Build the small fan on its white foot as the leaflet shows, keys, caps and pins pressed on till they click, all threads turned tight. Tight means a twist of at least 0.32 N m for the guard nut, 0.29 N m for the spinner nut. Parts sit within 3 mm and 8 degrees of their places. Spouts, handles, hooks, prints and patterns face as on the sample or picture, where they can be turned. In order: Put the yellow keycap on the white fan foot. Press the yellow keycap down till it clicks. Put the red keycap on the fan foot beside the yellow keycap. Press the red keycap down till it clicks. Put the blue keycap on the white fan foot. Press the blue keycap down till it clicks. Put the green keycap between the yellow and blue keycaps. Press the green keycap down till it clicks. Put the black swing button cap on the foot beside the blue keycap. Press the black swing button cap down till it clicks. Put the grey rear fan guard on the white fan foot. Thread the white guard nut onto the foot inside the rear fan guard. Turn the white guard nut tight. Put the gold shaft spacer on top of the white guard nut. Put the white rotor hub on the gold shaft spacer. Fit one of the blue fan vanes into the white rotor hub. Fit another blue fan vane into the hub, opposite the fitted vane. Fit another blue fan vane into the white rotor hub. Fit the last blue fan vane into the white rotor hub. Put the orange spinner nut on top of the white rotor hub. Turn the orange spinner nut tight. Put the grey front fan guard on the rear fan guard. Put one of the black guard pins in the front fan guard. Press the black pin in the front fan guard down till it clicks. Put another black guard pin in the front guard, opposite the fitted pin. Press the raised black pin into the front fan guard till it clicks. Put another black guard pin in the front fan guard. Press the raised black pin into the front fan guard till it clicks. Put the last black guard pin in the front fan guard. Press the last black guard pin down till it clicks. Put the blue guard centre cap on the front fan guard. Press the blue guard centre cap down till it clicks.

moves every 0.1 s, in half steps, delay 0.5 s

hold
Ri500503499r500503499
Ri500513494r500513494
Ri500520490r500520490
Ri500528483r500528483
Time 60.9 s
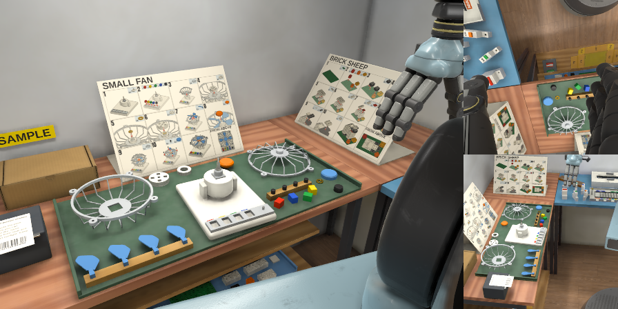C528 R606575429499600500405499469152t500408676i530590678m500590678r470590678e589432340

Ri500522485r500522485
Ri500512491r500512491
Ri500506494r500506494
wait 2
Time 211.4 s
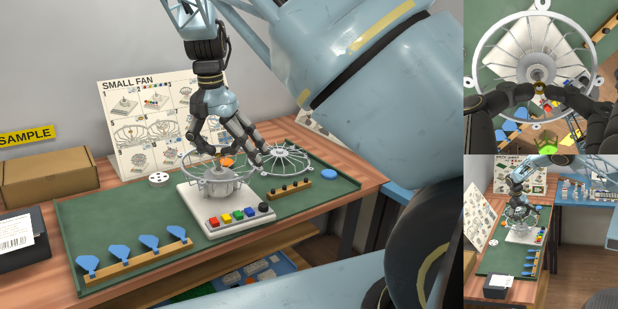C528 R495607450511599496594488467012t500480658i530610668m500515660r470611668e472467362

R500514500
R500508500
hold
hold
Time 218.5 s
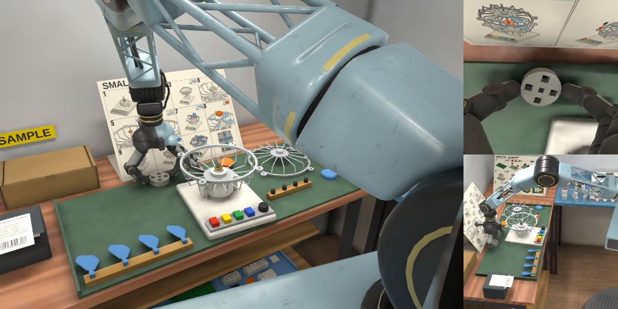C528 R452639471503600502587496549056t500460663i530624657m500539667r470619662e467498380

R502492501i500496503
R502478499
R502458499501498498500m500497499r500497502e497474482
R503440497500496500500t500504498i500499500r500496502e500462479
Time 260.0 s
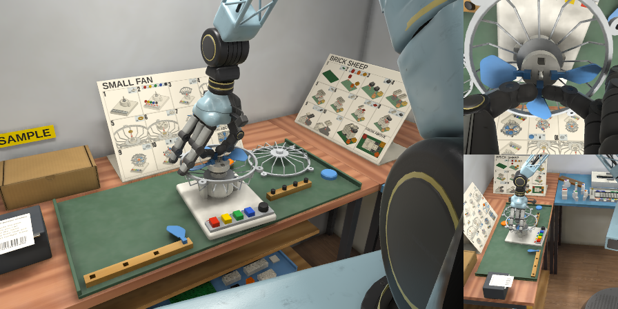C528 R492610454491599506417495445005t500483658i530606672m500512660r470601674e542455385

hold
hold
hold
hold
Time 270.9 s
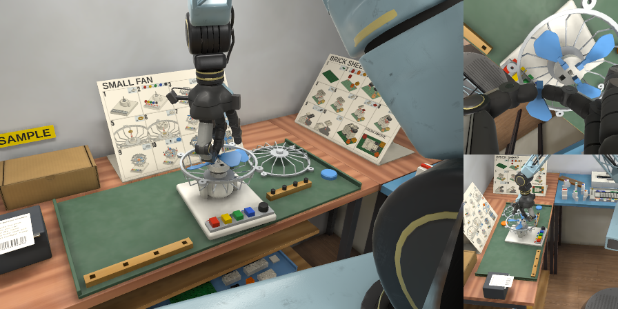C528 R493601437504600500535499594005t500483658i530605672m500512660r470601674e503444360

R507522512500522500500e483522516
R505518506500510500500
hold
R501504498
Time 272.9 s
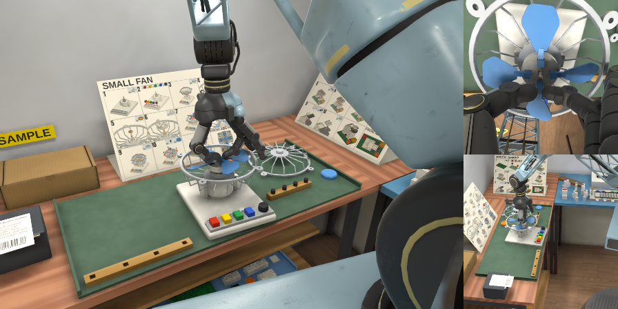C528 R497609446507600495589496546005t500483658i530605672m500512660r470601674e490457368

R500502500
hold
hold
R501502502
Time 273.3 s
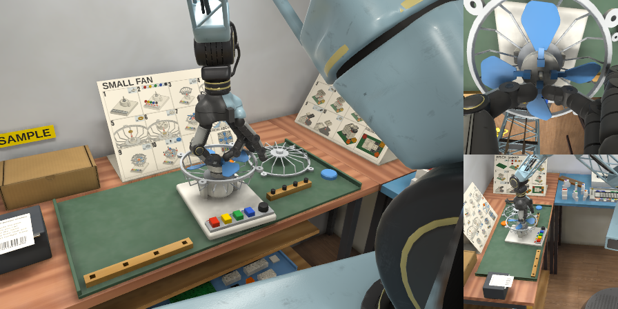C528 R497610446507600495589496546005t500483658i530605672m500511660r470601674e490457368

R501504502i500507495m500497499r500502499
R502506501t500502499i500508494r500504498
R500506500500498500500i500509494r500506497
R502506501500492500500i500509494r500507496
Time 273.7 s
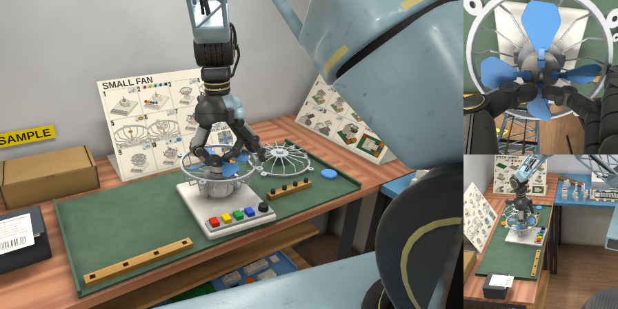C528 R497610446507600495589496546005t500483658i530605672m500511660r470601674e490458368

R501504502500488500500i500509494m500498499r500506496
R502500501500490500500r500505496
Ri500504497r500505497
Ri500502498r500504497
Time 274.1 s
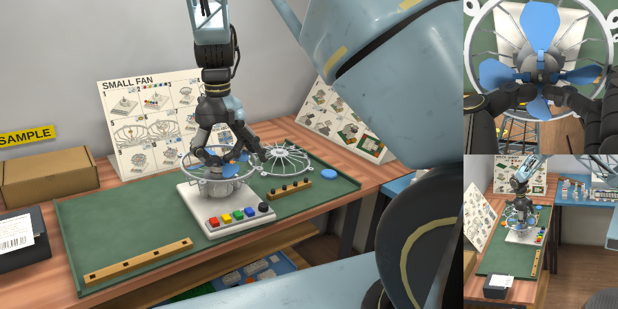C528 R498611446507600495589496546005t500483658i530607671m500512660r470603672e490458369

Rr500503498
Rt500501500i500501499m500498499
Ri500501500m500499500r500500501
Rt500499500m500501500r500499501
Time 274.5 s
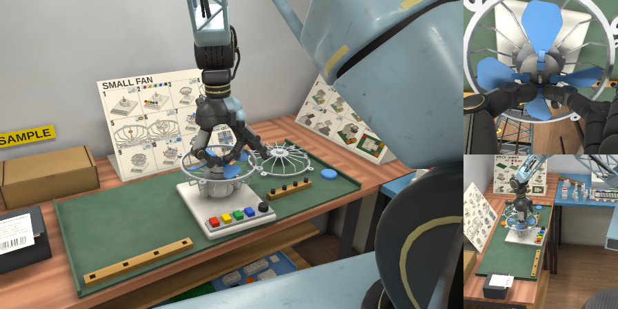C528 R498612446507600496585496552005t500483658i530616665m500512660r470610668e490458369

hold
Rt500499500m500501500r500501499
Rt500498500m500501500r500503498
Rt500496500m500503500
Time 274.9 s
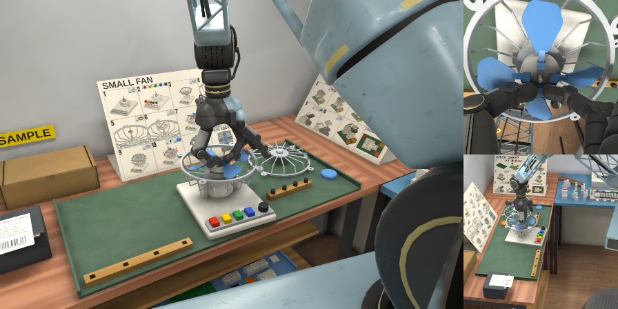C528 R498612446507600496585496552006t500483658i530617663m500512660r470613666e490458369

Rt500495500m500504500
Ri500503498m500505500r500505496
Rt500499500i500504497r500505496
Ri500505496r500505496
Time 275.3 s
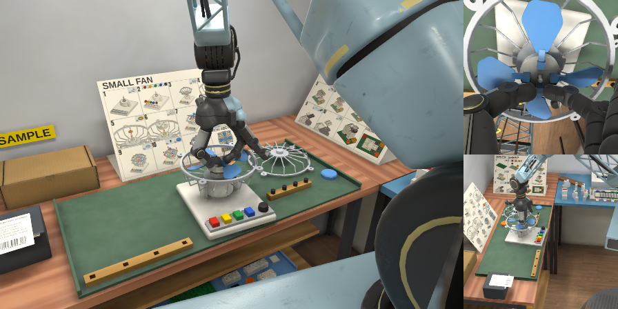C528 R498612446507600496585496552008t500482658i530616665m500513661r470609669e490458369

Rr500505496
Rr500505496
Rr500505496
hold
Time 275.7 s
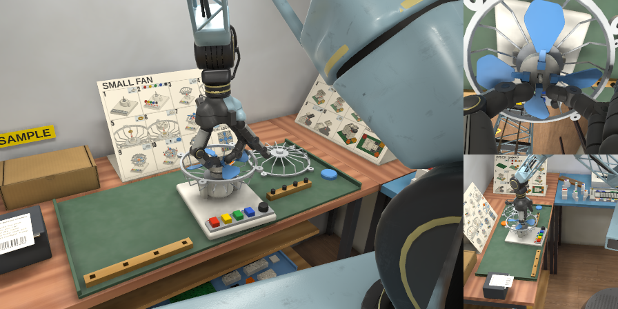C528 R498612446507600496585496552017t500478658i530617664m500518661r470614666e490458369

hold
R500490500r500501499
R500478500
R501462498503500503500t500501500i500501499
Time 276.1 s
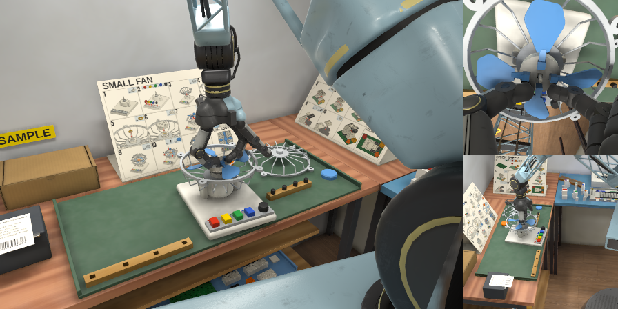C528 R498612446507600496585496552018t500478658i530620661m500519661r470617664e490458369

R502456499504500507500i500503498m500500499r500503498
R502462499505500510500i500503497r500504497
R504474499505500510500r500503497
R502486501i500503497r500502498
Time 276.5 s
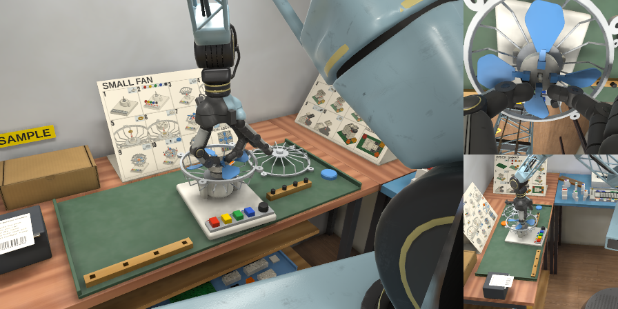C528 R498611446507600496585496552017t500478658i530621661m500519661r470620661e490458369

R500494500501500502500
R498500499
Rr500501499
Rm500500501
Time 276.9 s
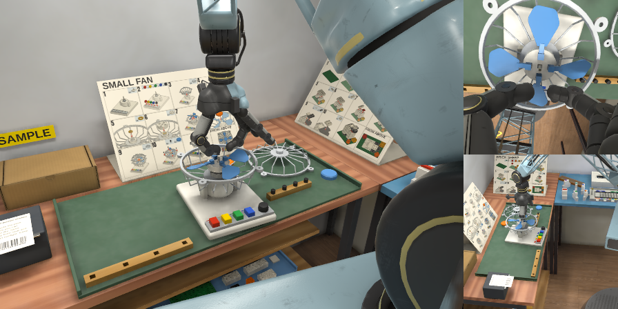C528 R498603446502600499586499552017t500479658i530622659m500519660r470623659e495452365

Rt500492508m500508508
Rt500472519m500530519
Rt500445520m500549519
Rt500439511m500556510
Rt500456502m500539501
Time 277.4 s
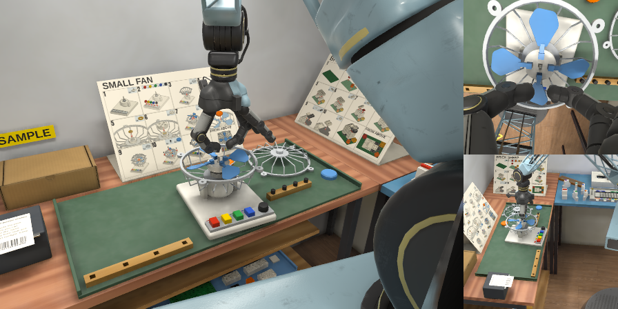C528 R498602446500600500586500552017t500479658i530625657m500519660r470624657e497450364

Rt500477497m500525497
Rt500488496
hold
R500498500
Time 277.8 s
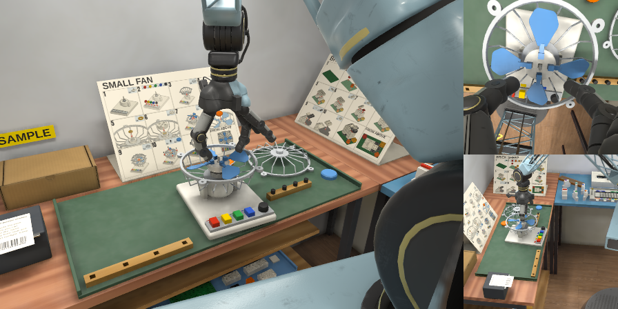C528 R498602446500600500586500552088t500445679i530625657m500556681r470625657e497450364

R500488500
R500474500500498500500t500501500m500498500
R501458504500488500500t500505500m500495500
R502452515500476500500t500509500m500492499
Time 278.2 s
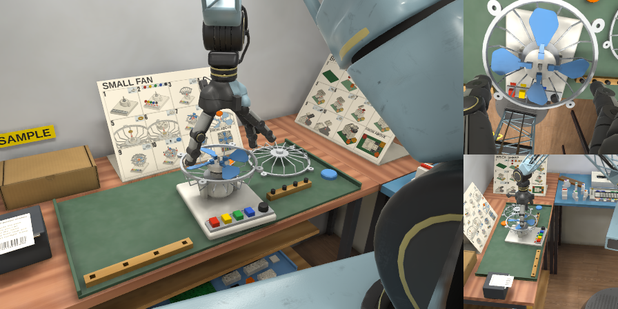C528 R498602446500600500586500552152t500410677i530625657m500590679r470625657e497450364

R503462532500458500500t500510500m500491500
R502478547500442500500t500511500m500490500
R504492556500432500500t500509500m500490500
R503498557500428500500t500507500m500489500
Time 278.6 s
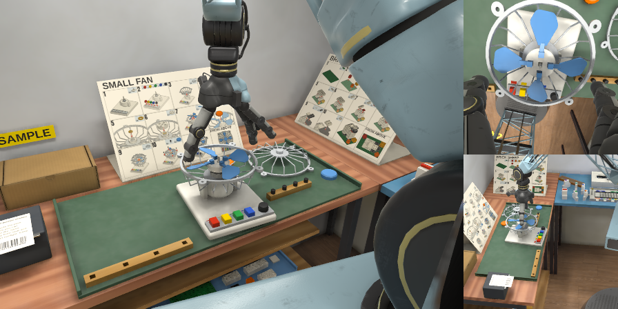C528 R498598446500600500585500553152t500408676i530625657m500589679r470625657e498448363

R502502555500428500500t500506500m500489500
R502506555500430500500t500506500m500489500
R502508555500430500500t500507500m500489500
R504508556502430501500t500507499m500489499
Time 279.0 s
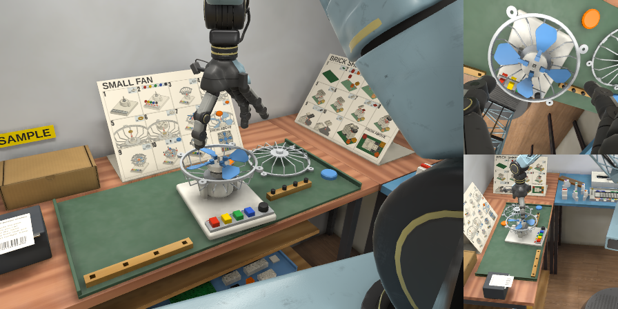C528 R498591454500600500563500578133t500421676i530625657m500577679r470625657e503446364

R503512553502430501500t500508499m500489499
R503516553502428501500t500508499m500489500
R503522553500428500500t500508500m500489501
R503524551500430500500t500509500m500488500
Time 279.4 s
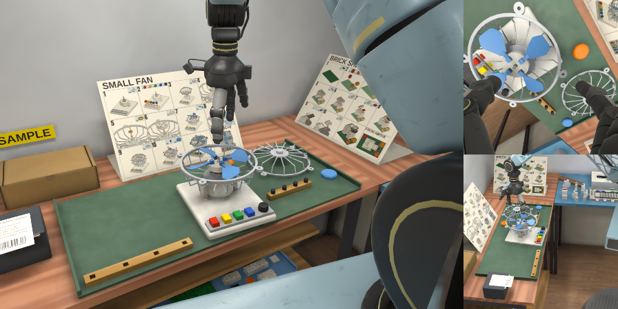C528 R499592465500600499516501599112t500428677i530625657m500564678r470625657e509451373

R502528547502430501500t500510500m500488500
R501532544502428501500t500510500m500495500e520542537
R501538538502428501500t500509500m500495500
R500544535502430501500t500510500m500498500
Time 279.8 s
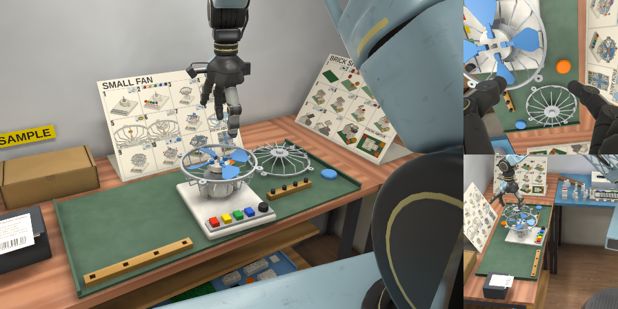C528 R499595476500600499464501593091t500437676i530625657m500551678r470625657e515458382

R501548530502430501500t500511500
R503548524500430500500t500501500m500498500
R501548517500434500500t500501500i500496503m500496500r500496503
R500546513502440501500t500502500i500500501m500499500r500500501
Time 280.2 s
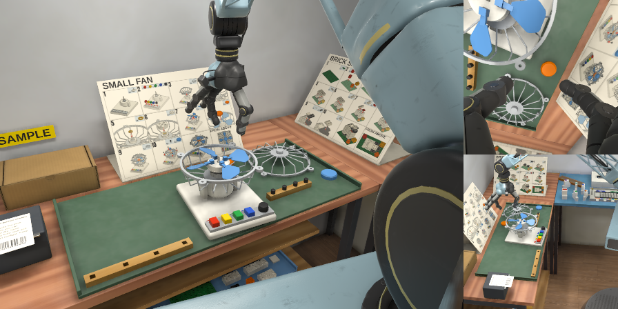C528 R499601486500600499423501563069t500447676i530625657m500540678r470625657e521466391

R500544506502450501500t500505500m500501500r500501499
R501538504502462501500t500505500
R499530502502476501500t500501500m500499500r500501499
R501518502500486500500t500501500i500497503m500497500r500497503
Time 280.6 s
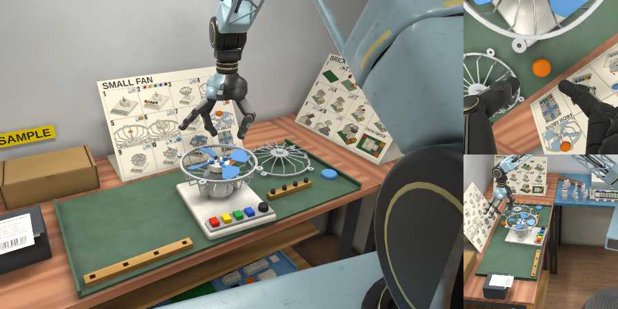C528 R500611492500600499402500517059t500455676i530625657m500537678r470625657e526476399

R500510500i500501500m500499500r500501500
Rt500502500m500501500
Rm500502500r500501499
Rt500502500
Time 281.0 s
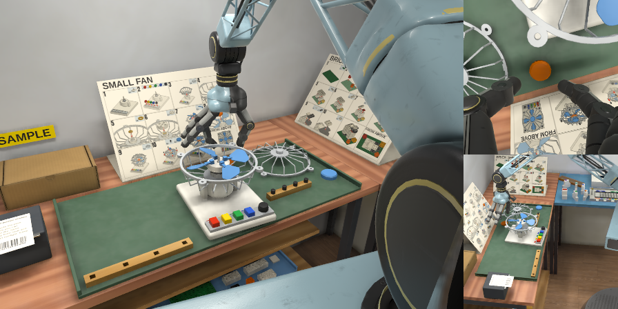C528 R500620493500600500401500484056t500458676i530624657m500537678r470624657e529483403

Rr500502498
R500508500502494499500
R499520502502488499500
R499536502500480500500
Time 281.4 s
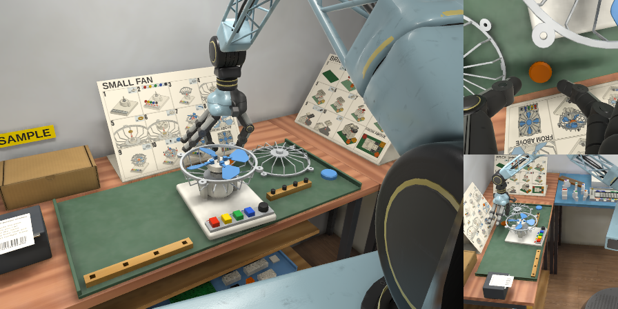C528 R500622493500600499402500480054t500459676i530624657m500536678r470624658e530485404

R501544502500474500500
R502548501502480501500
R498542499
R498530499500498500500
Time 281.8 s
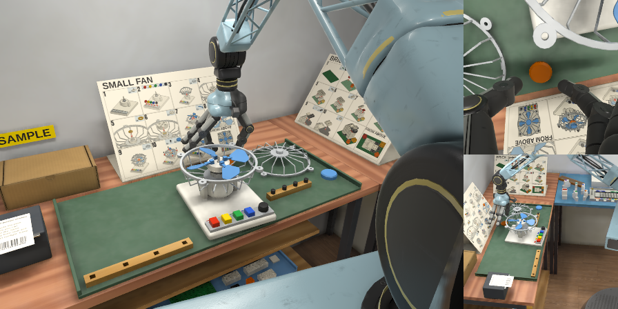C528 R500623493500600500403500478054t500460676i530624658m500537678r470623659e530485404

R500518500
hold
R500500500
Rt500502500m500498500r500502498
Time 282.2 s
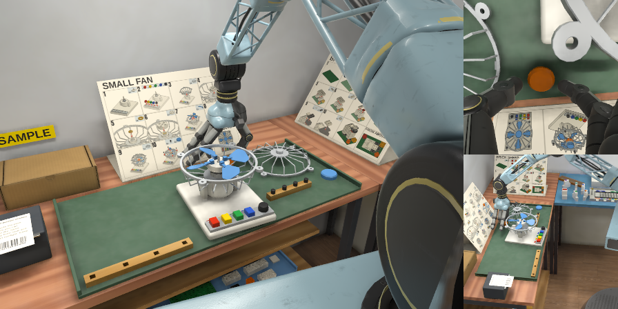C528 R500632494500600501407500464054t500460676i530624658m500537678r470623659e531490407

Rt500505500m500495500
Rt500505500
Rt500506500m500495500
Rt500506500m500495500
Rt500501500m500499500
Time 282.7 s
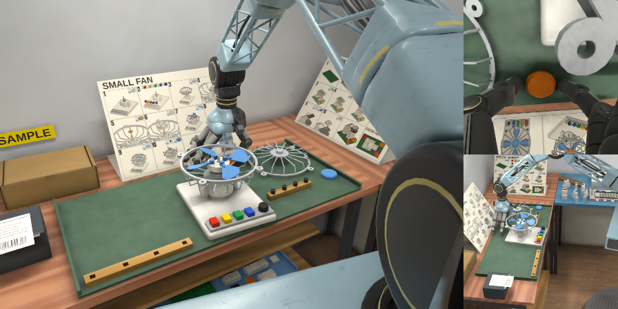C528 R500635494500600500407500464054t500460676i530624658m500537678r470623659e531493408

Rt500503499i500499500m500495499r500502498
Rt500505498i500496504m500490497r500498502
Rt500506498i500492507r500493505
Rt500507498i500491507m500490497r500491507
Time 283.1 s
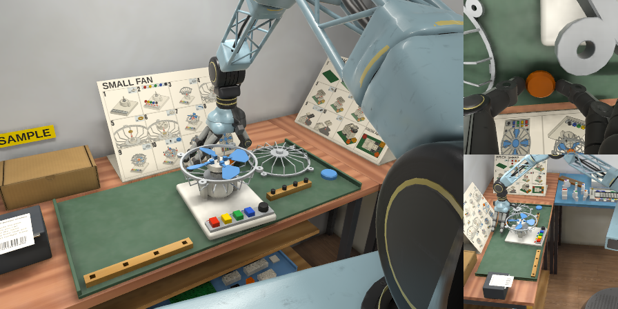C528 R500635494500600500407500464044t500465676i530624658m500532678r470622660e531493408

Ri500491506m500491498r500492506
Ri500493505r500496503
Ri500493504
R500498500i500492505
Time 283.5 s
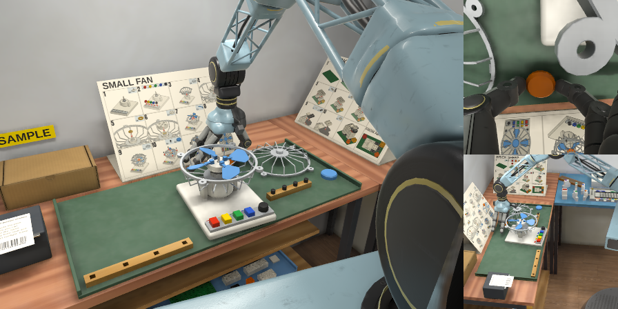C528 R500635494500600500407500464042t500466676i530620661m500531678r470620661e531493408

R500486500
R500472500t500506499i500493504r500499500
R500452500
R501436498
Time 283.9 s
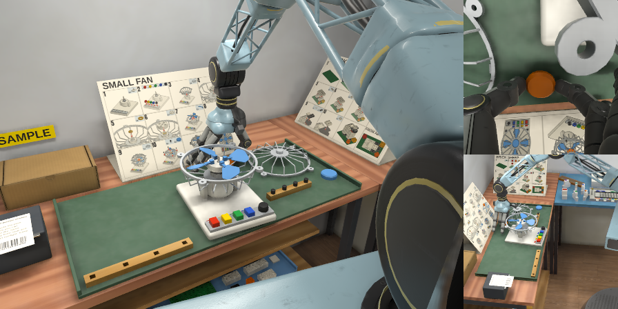C528 R500635494500600500407500464041t500466676i530610668m500531678r470608670e531493408

R501416498i500498501r500495503
R501400498500498500500i500498501r500493504
R500394492500488500500
R500400479500474500500
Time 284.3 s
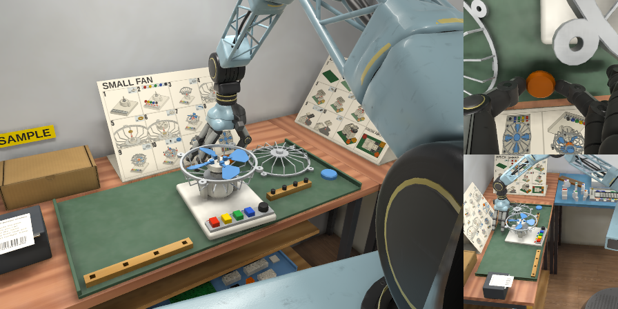C528 R500631494500600500407500464041t500466676i530602674m500531678r470607671e531492407

R495418455498460499500i500499500r500497501
R493438429498448499500
R491462412498444499500i500498500r500497501
R492476403500444500500i500497501r500497501
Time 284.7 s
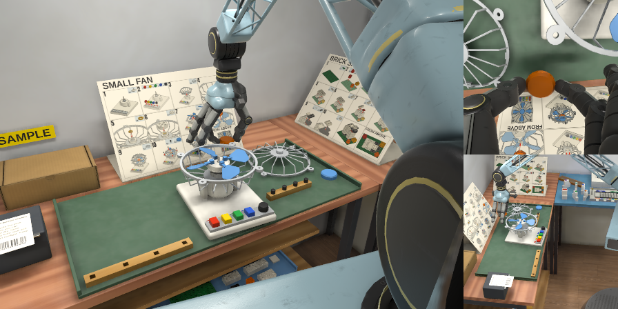C528 R500613494500600501407501462041t500466676i530599675m500531678r470602673e532481403

R490490403498444499500
R490498403498444499500
R491504407498446499500
R492506416498452499500
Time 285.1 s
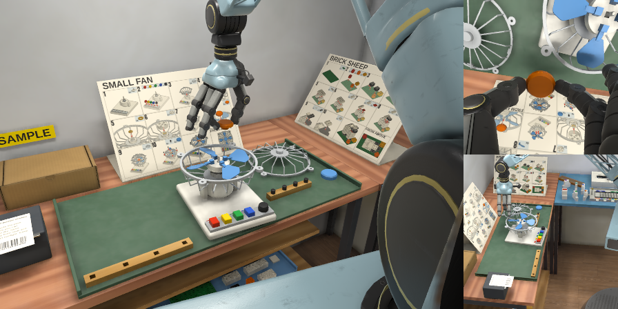C528 R498598483500600501423501436041t500466676i530597675m500531678r470598675e537467394

R493516435498462499500
R495526455498474499500
R497528476498486499500
R499522491
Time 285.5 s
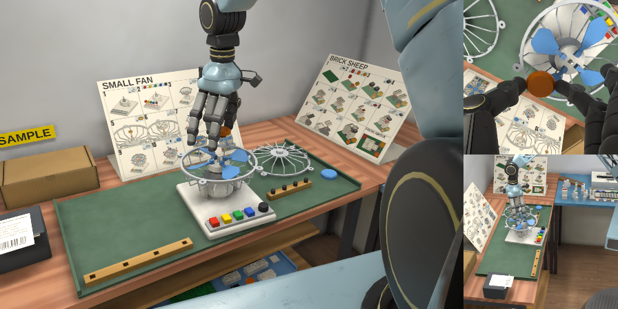C528 R496596463500600501455501411041t500466676i530595676m500531678r470596676e542455385

hold
hold
hold
R500500500
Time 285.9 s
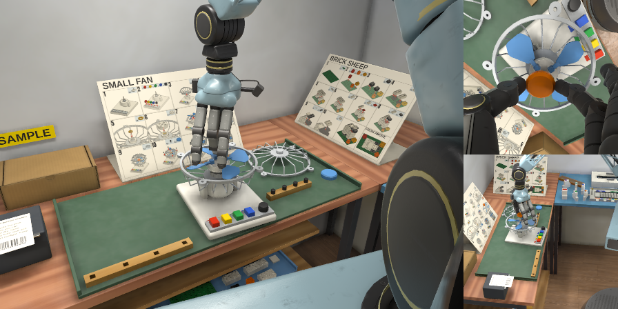C528 R495599450500600501478501402041t500466676i530595676m500531678r470596676e545451381

R500502500
R500504500502500501500
R498504499
R498508499501500502500
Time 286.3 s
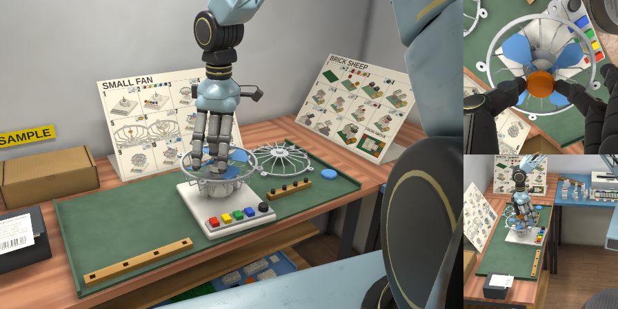C528 R495601450500600500479500402041t500466676i530595676m500531678r470596676e544452382

R498512499
R500510500
R500506500
hold
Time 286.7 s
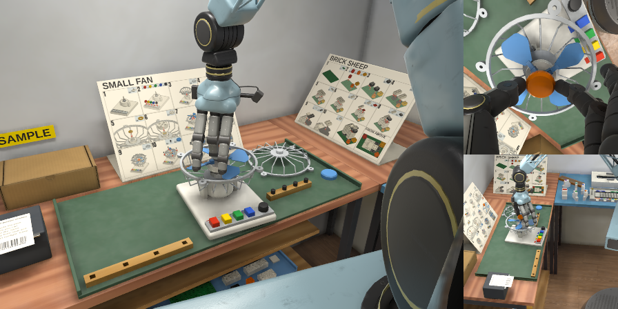C528 R495602450500600501479501402041t500466676i530595676m500531678r470596676e544452382

hold
hold
hold
R500502500
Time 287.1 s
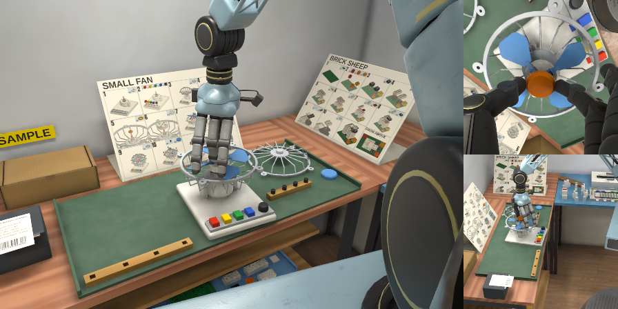C528 R495604450499600501479501402041t500466676i530595676m500531678r470596676e544453383

R500506500
R500508500
R500508500
hold
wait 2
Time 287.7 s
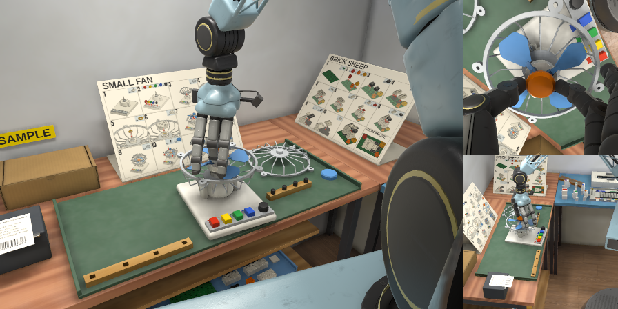C528 R495604450499600501479501402041t500466676i530595676m500531678r470596676e544453383

R500500500500512500500
R500500500500524500500
R498500499500540500500
R500500500500548500500
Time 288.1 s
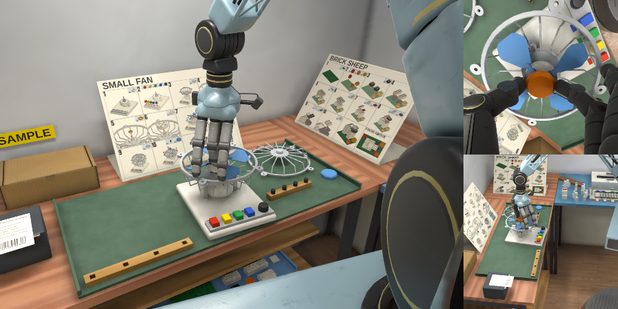C528 R495606450499600501479501402041t500466676i530595676m500531678r470596676e544454384

R498500499500544500500
R500500500500534500500t500505499m500493499r500499500
R500500500499518502500t500502500m500498500
Rt500499500m500501500r500501500
